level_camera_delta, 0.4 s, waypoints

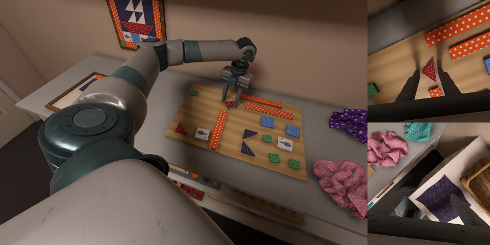R 538 306 -123, 0 100 0, 32 0 -95, 128. L 225 550 595, 0 100 0, 80 0 -60, 52. Base. Head 52 50. Camera 580, 0 77 64, 100 0 0

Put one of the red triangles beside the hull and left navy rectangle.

R500500500 L500503500500500500480 B500500500 E500500
